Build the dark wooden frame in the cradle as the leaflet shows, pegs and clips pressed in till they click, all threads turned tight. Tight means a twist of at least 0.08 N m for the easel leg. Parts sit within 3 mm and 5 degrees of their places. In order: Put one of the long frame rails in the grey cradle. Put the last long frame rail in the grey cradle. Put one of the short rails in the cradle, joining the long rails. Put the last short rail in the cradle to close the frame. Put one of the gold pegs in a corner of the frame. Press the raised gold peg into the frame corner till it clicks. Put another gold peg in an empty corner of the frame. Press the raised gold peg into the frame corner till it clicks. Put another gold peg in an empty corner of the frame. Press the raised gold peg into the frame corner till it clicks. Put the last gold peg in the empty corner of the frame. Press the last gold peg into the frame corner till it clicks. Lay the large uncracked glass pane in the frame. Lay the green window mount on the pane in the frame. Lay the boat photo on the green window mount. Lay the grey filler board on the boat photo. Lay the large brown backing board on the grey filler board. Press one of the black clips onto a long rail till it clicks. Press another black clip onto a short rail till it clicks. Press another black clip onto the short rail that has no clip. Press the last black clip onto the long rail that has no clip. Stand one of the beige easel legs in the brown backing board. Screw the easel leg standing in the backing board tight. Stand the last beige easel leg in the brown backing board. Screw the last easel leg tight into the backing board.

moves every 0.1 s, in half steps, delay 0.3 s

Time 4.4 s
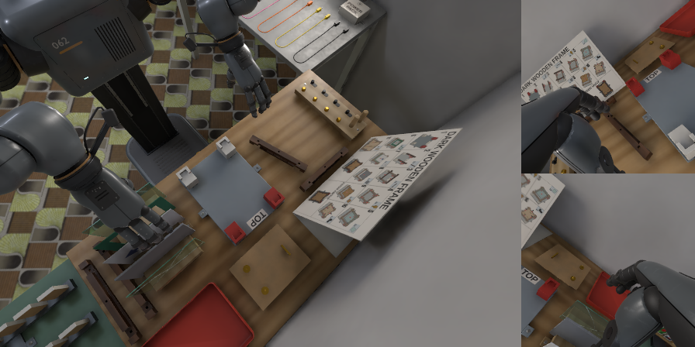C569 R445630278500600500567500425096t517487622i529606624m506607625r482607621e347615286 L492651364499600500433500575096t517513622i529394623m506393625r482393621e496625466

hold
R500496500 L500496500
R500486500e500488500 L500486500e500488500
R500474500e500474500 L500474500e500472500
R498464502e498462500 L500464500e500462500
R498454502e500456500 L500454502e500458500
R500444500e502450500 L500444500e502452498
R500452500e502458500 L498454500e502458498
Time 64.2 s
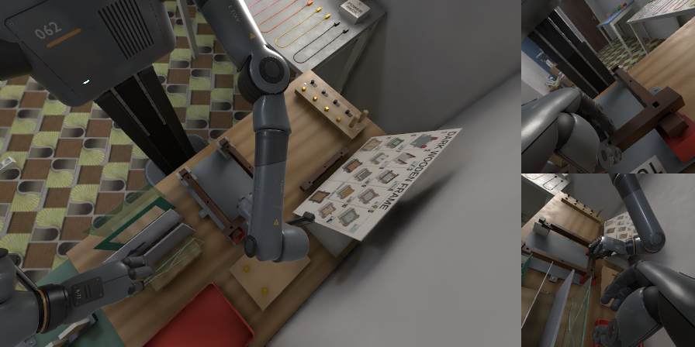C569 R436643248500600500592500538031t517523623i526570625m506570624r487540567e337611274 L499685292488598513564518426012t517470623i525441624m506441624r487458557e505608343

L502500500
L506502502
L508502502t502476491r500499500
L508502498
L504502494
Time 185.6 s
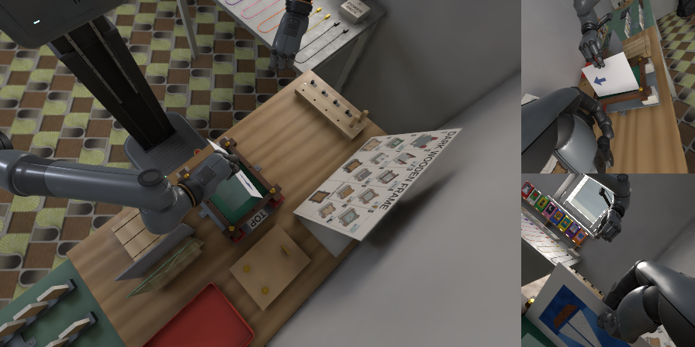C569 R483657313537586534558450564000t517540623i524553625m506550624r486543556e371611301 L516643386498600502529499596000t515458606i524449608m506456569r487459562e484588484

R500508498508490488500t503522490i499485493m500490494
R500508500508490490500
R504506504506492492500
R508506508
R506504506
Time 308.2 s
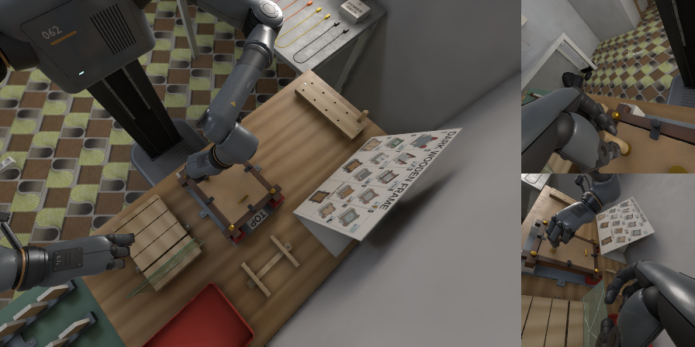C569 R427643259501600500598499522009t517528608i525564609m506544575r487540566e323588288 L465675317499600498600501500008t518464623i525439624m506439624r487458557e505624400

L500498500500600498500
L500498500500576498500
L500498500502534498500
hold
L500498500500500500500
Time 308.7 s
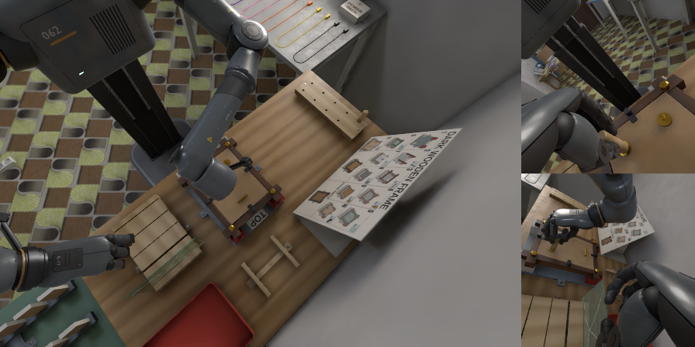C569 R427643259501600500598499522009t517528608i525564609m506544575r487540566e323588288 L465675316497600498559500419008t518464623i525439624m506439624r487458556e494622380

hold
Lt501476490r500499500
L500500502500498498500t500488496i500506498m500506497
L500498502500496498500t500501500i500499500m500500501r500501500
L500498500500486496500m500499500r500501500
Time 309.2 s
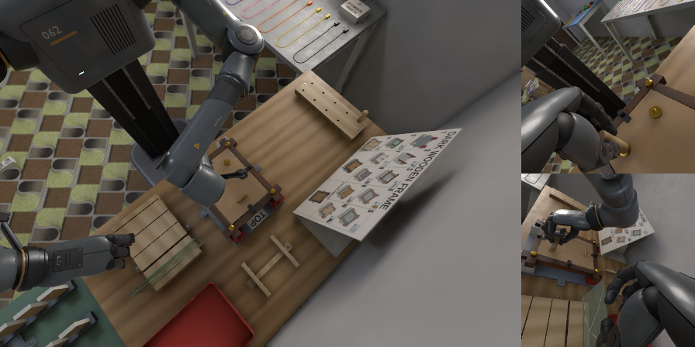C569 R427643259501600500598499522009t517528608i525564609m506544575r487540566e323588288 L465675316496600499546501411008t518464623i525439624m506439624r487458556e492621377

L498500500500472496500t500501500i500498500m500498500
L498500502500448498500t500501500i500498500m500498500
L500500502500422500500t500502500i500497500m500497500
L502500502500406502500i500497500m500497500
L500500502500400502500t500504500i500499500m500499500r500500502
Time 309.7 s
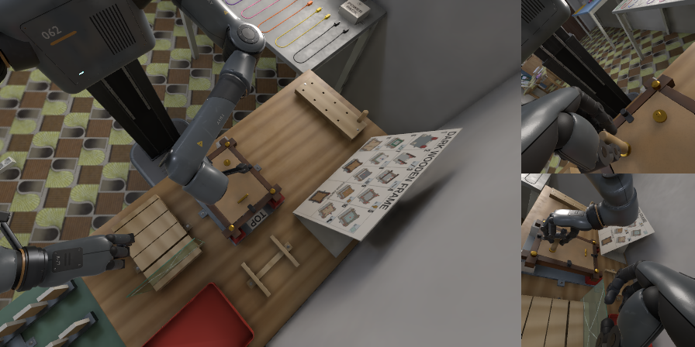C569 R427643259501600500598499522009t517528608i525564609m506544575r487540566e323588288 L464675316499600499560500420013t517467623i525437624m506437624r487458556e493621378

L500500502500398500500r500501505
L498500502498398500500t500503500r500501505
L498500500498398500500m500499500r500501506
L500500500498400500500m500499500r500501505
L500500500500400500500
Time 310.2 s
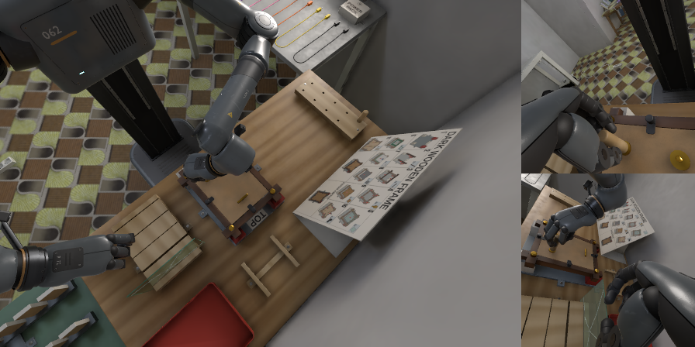C569 R427643259501600500597499522009t517528608i525564609m506544575r487540566e323588288 L465675316501600501600499498019t517471623i525435624m506435624r487459560e502627395

L498502502500400500500r500500502
L496500500500400500500
L494500500500402500500
L496500498500400498500
L496500498500398498500r500500501
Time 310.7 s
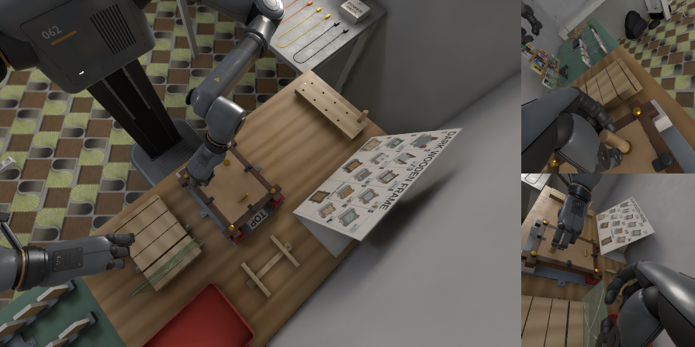C569 R427643259501600500598499522009t517528608i525564609m506544575r487540566e323588288 L464675317500600503560497580021t517472623i525435624m506434625r487460566e507629416

L498500498500400500500i500499500
L498500498500400500500
L498500498500400498500
L498500498500400498500
L498500500500424498500
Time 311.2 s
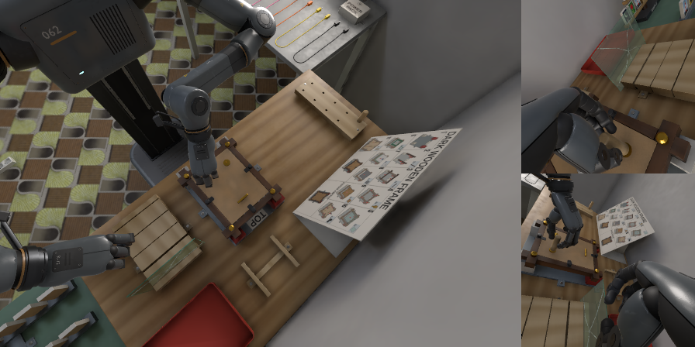C569 R427643259501600500598499522009t517528608i525564609m506544575r487540566e323588288 L464675316496600504470496595021t517472623i525435624m506434625r487460567e502640417

L498500500502464498500
hold
hold
hold
L500500502500502498500t500496500i500504500m500505500
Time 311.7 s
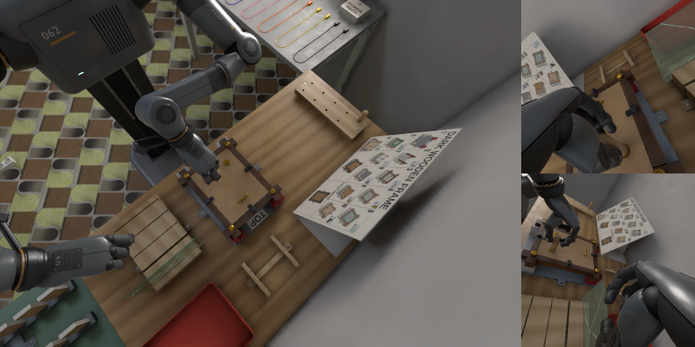C569 R426643259501600500598499522009t517528608i525564609m506544575r487540566e323588288 L464675316495600501419495559021t517472623i525434624m506434625r487460567e492650404

L498500502498506496500
L498500504498508494500t500496500i500504500m500505500
L500502504498510496500t500496500i500504500m500505500
L502502502498518498500t500496500i500504500m500501500
L502500502500530498500t500501500i500505500
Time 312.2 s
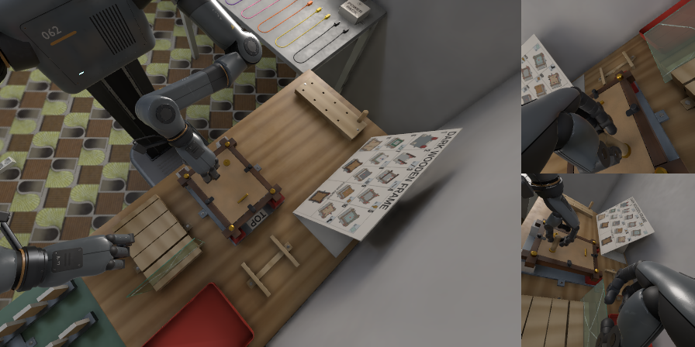C569 R427643259501600500598499522009t517528608i525564609m506544575r487540566e323588288 L464675316498600501421497561014t517469623i525437624m506438625r487460567e492650404

L500502502500552500500t500494498i500502499m500503498
L502502502500578500500t501483494i499507497m500509496r500500497
L502500504500594500500t502474490i499510496m500513495
L504500502500598500500t502473489i499512496m500514494r500500497
L504500502500600500500i499512495r500500497
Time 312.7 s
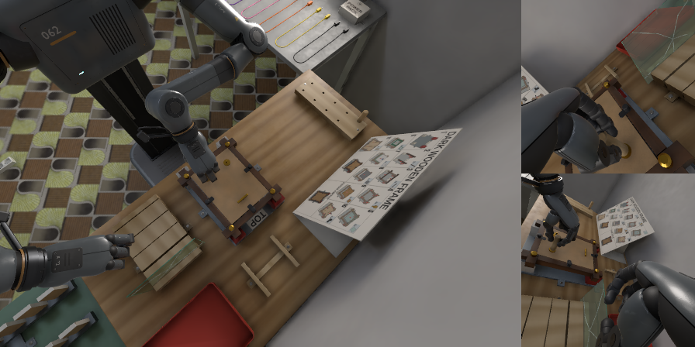C569 R427643259501600500598499522009t517528608i525564609m506544575r487540566e323588288 L464675316500600500445499584011t517467623i525441625m506440624r487460567e496647410

L504500500500600500500r500500497
L504500500500600500500r500500497
L506500500500598500500r500500497
L504500498500598500500
L504500498500600500500m500514493r500499497
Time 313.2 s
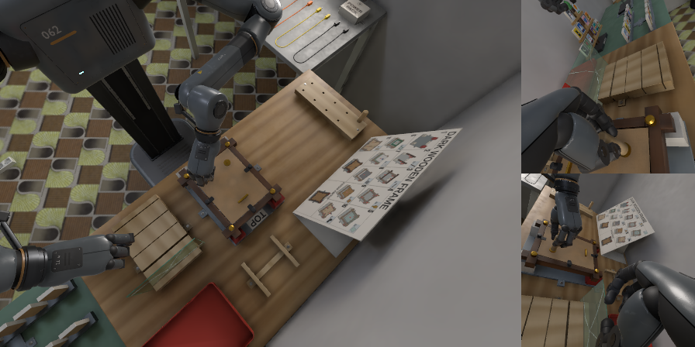C569 R427643259501600500598499522009t517528608i525564609m506544575r487540566e323588288 L464675317501600500535500594008t518465623i525441624m506441625r487460561e506633422

L502498498500600500500
L502498498500600500500
L500498498502600500500r500499499
L500498500502602500500
L500498500500602500500
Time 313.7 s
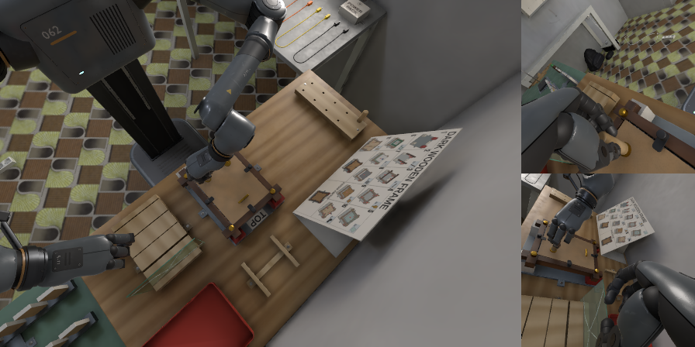C569 R427643259501600500598499522009t517528608i525564609m506544575r487540566e323588288 L464675317500600497596501528008t518465623i525441624m506441624r487459557e508624409

L498498498500600498500
L498498498500600498500
L498498500500600498500
L500498500502574498500
L500496500502534498500
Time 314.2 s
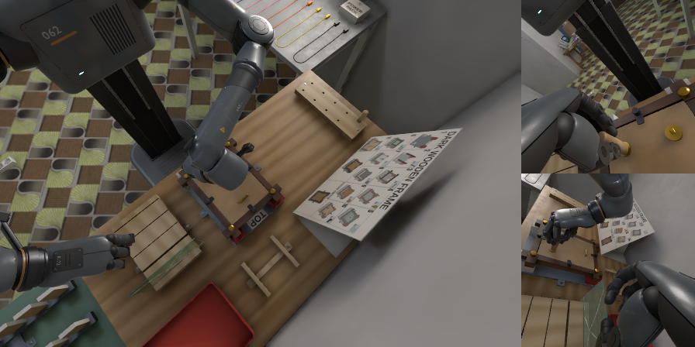C569 R427643259501600500598500522009t517528608i525564609m506544575r487540566e323588288 L465676316497600497579501439008t518465623i525441624m506441624r487458557e499623387

L500498500
L500498500500502500500
hold
Lt501476490i499511496m500513494r500499500
L498498500500498498500t500488496i500505498m500507497
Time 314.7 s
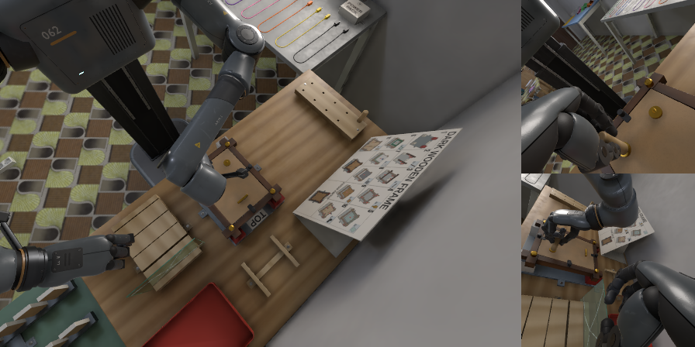C569 R427643259501600500598499522009t517528608i525564609m506544575r487540566e323588288 L465676316496600498546501411008t518465623i525441624m506441624r487458557e493621377

L498498502500496496500t500501500i500499500m500501500r500501500
L500498502502486496500m500499500r500501500
L500498502502472496500t500501500i500498500m500498500
L500498500502448496500t500501500i500498500m500498500
L500500502500420500500t500502500i500497500m500497500
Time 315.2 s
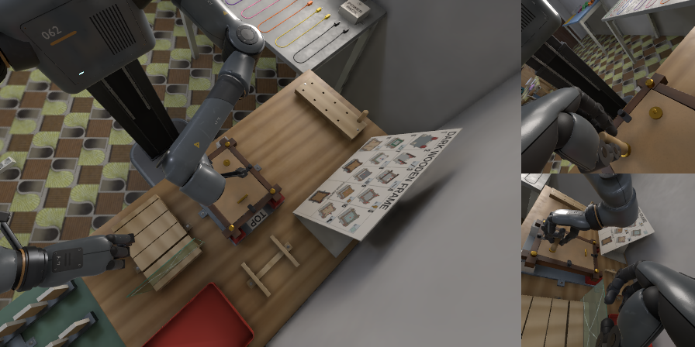C569 R427643259501600500598499522009t517528608i525564609m506544575r487540566e323588288 L465675316497600499548500413011t518467623i525440624m506440625r487458557e493621377

L500502502500404502500t500503500i500496500m500497500
L500500502500400500500
L500500502500400500500t500502500i500499501r500501504
L498500502500400500500r500501505
L498500502500400502500t499501500r500500507
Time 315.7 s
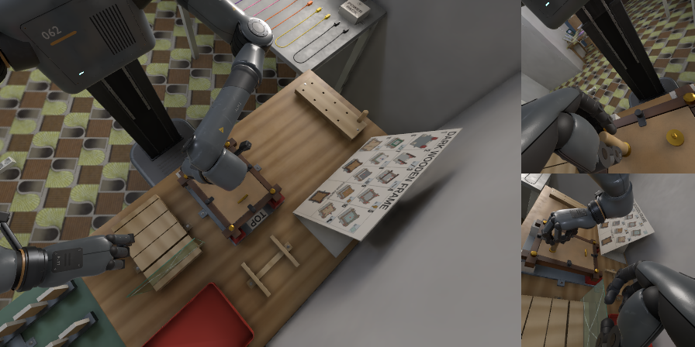C569 R427643259501600500598499522009t517528608i525564609m506544575r487540566e323588288 L465675316500600500592500461018t518470623i525436624m506436625r487458557e498625387

L500500500498398502500i500499500r500500506
L500500500498400500500i500499500
L498502502500400500500r500501503
L496500502500400500500
L494500500498400500500
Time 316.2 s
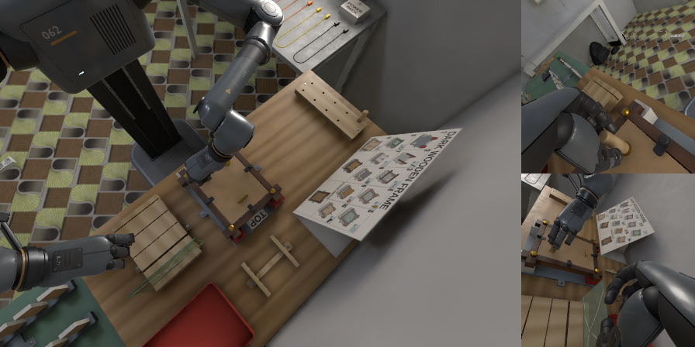C569 R427643259501600500598499522009t517528608i525564609m506544575r487540566e323588288 L465675317500600502585499553020t517471623i525435625m506435625r487459565e506629409

L494500498498400500500
L496502500500400500500
L498500500500400498500
L496500498500398498500
L496500498500398498500
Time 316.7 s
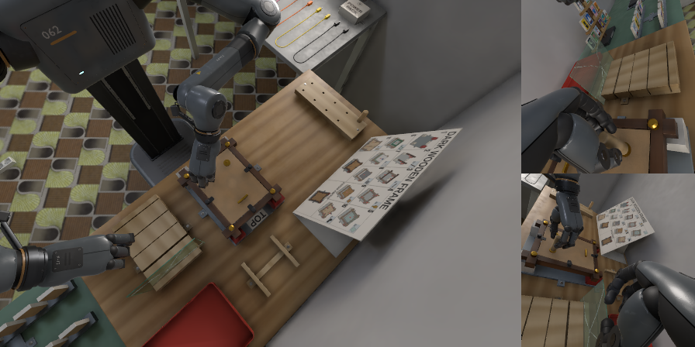C569 R427643259501600500598499522009t517528608i525564609m506544575r487540566e323588288 L464675317497600503507498600020t517472623i525434625m506435625r487460567e505635421

L498500498500400498500
L500498498500426498500
L498500500502466498500
hold
L500500502500500498500
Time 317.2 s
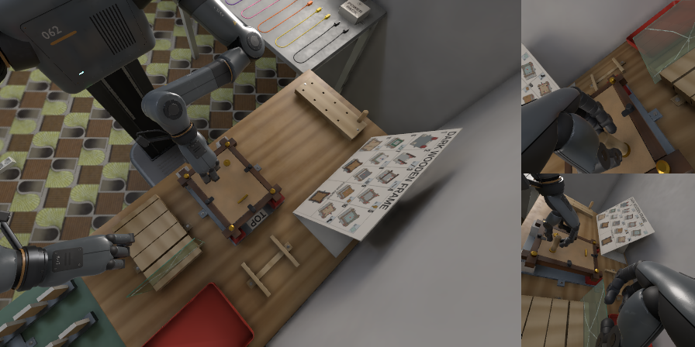C569 R427643259501600500598499522009t517528608i525564609m506544575r487540566e323588288 L464675316495600500424497565020t517472623i525434625m506435625r487460567e494650408

hold
Li500501500m500501500
L500500500502502498500t500495500i499506500m500506500
L500500500500504498500
L500500500500508498500i499506499m500506499
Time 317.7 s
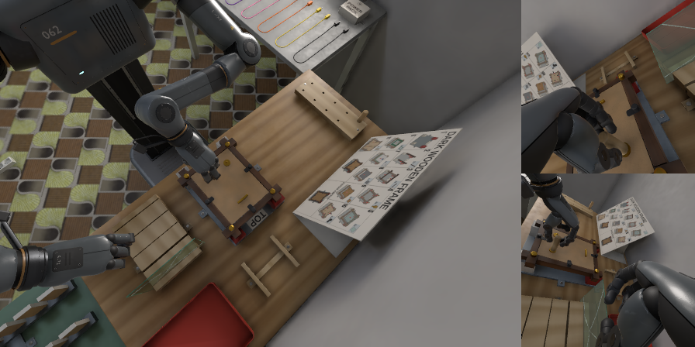C569 R427643259501600500598499522009t517528608i525564609m506544575r487540566e323588288 L464675316497600500419497559020t517472623i525434625m506435625r487460567e491651405

L500500502500512498500t500501500i499506499m500500499
L500500502500520498500t501494498i500504499m500504498
L502502502500528498500t502483494i499508497m500509496r500500498
L502502502500550500500t503475490i499512495m500513494r500500497
L502500502500578500500t502478492i499511496m500510496
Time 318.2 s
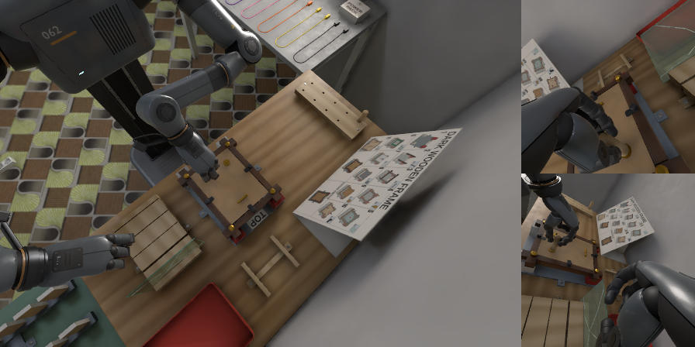C569 R427643259501600500598499522009t517528608i525564609m506544575r487540566e323588288 L464675316499600500424499565012t517469624i525441625m506439625r487460567e492651405

L504500502500594500500t502476491i499512496m500511496r500500497
L504500502500600500500t502474490i499513495m500512495r500500497
L504502502500600500500t502474489m500512494
L504502500500598502500r500500497
L504500500500598502500
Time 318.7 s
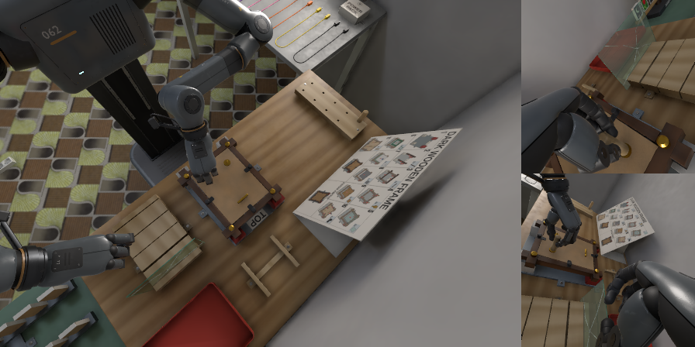C569 R427643259501600500598499522009t517528608i525564609m506544575r487540566e323588288 L464675317500600501479499598008t517466623i525441625m506442624r487460563e500644417

L506500500500600500500
L506502498500600500500r500499498
L504500498500598500500
L502500500500600500500
L502500500500600500500r500499498
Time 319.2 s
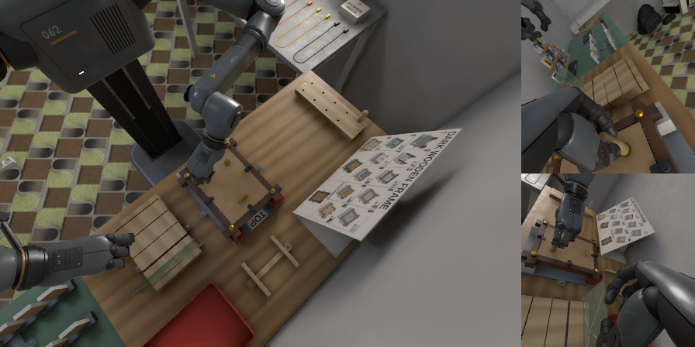C569 R427643259501600500598499522009t517528608i525564609m506544575r487540566e323588288 L464675317500600500566500575008t518466623i525441625m506441624r487460560e508628419

L500500500502602500500
L500500500502602500500
L500500500500600500500
L500500500500600500500
L500500498500600498500
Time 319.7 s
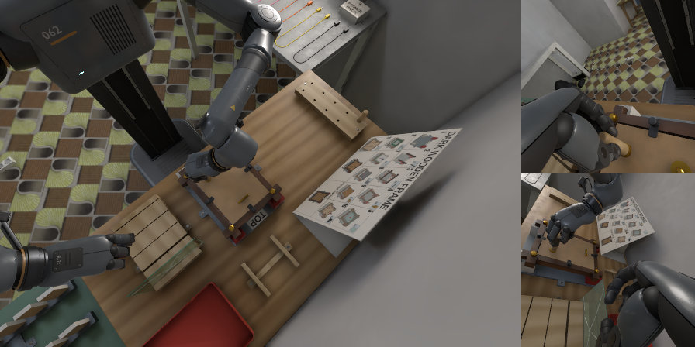C569 R427643259501600500598499522009t517528608i525564609m506544575r487540566e323588288 L465675317499600498600501491008t517466623i525441625m506441624r487458557e504626400

L500498498500600498500
L500498500500574498500
L498498500500532498500t501475490r500499500
hold
L502500502500500498500
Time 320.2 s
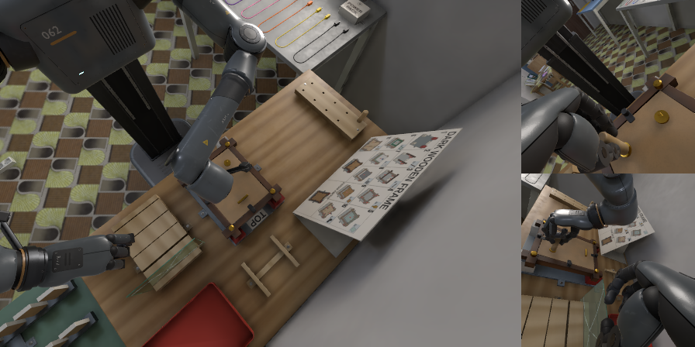C569 R427643259501600500598499522009t517528608i525564609m506544575r487540566e323588288 L465675316496600499553501415008t517466623i525441625m506441624r487458557e494623379

hold
Lt501476490
L500500500500498498500t501488496i500506498m500506498
L500500500500496498500t501500500i500499500m500501500
L498500500500486498500t500501500m500499500
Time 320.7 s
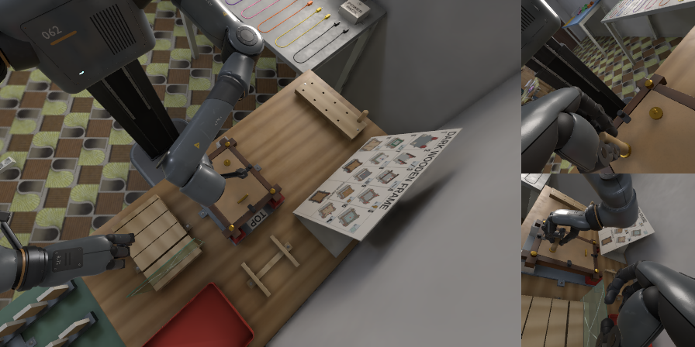C569 R427643259501600500598499522009t517528608i525564609m506544575r487540566e323588288 L465675316497600499546501411008t517466623i525441624m506441624r486457556e492622377

L498500500502472496500t500501500i500498500m500498500
L500500500502448498500t500501500i500498500m500498500
L500500502500420500500t500502500i500497500m500497500
L500500502500406500500t500504500i500495500m500495500r500501504
L502500502500400500500m500496500r500502506
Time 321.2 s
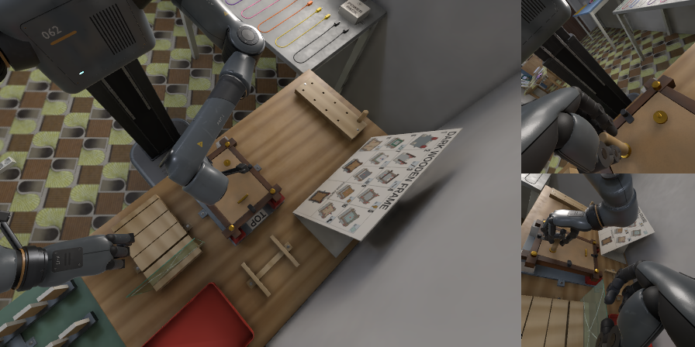C569 R427643259501600500598499522009t517528608i525564609m506544575r487540566e323588288 L464675316500600500560501420013t517469623i525439625m506439625r486457556e493622378

L502500502498398502500t500502500i500498500r500503507
L500500502498398502500r500501505
L498500500500400500500r500500504
L498500500500400500500
L500500500498400500500r500500502
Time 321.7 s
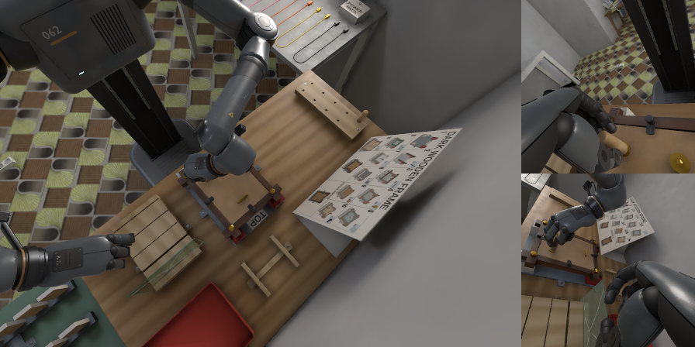C569 R427643259501600500597499522009t517528608i525564609m506544575r487540566e323588288 L465676317500600501600500498021t517472623i525434625m506434625r487460563e502628396

L500500502498400500500
L496500502500400500500
L496500500500400500500
L496500498498400500500
L496500498498398500500
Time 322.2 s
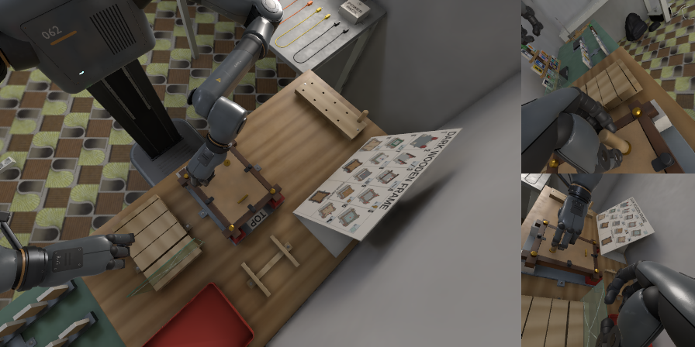C569 R427643259501600500598499522009t517528608i525564609m506544575r487540566e323588288 L465676317499600503559498580021t517472623i525435625m506434625r487460566e506631417

L496500498500400498500
L498500498500398498500
L498500498500398498500
L498500498500398498500
L498498500500426498500
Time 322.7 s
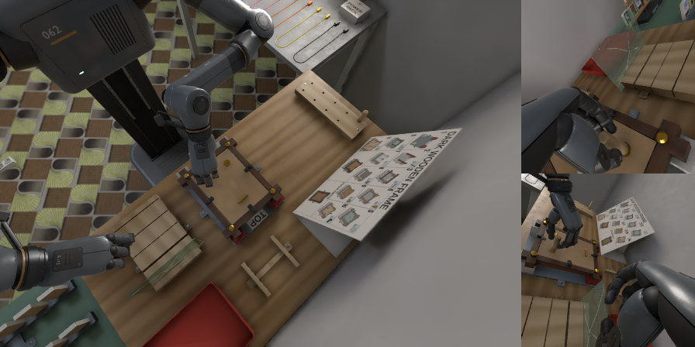C569 R427643259501600500598499522009t517528608i525564609m506544575r487540566e323588288 L464675316497600502469498595021t517472623i525435625m506434625r487460567e501643419

L498498500502466498500
L500500502
hold
Li500501500m500501500
L500500500500502498500t500496500i500505500m500506500
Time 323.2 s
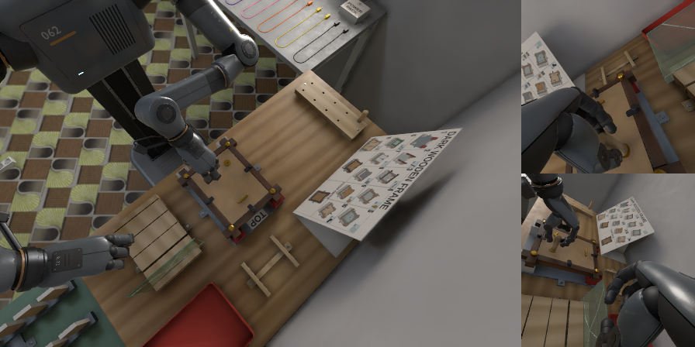C569 R426643259501600500598499522009t517528608i525564609m506544575r487540566e323588288 L464675316496600500419497558021t517472623i525435625m506434625r487460567e490653405

L500500500500506498500
L500500500500508498500i499505500m500506500
L500500502500510496500t500496501i499506500m500506500
L500500502500520498500t500499501i500501500m500501500
L498500502500530500500t501490497i500505498m500505497r500500499
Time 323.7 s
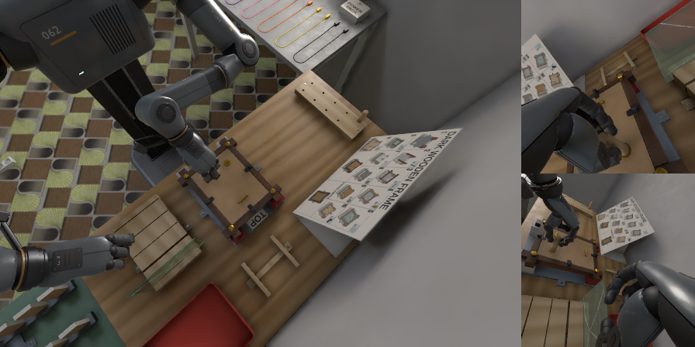C569 R427643259501600500598499522009t517528608i525564609m506544575r487540566e323588288 L464675316498600500421498561014t517469623i525439625m506439625r487460567e490653405

L500502502500552500500t502479492i499510496m500509495r500500497
L500502502500580500500t503473488i499514494m500513493
L502500502500598500500m500512494r500500497
L504500502500604502500t503474489i499516494m500514494r500500497
L504500502500604502500r500500497
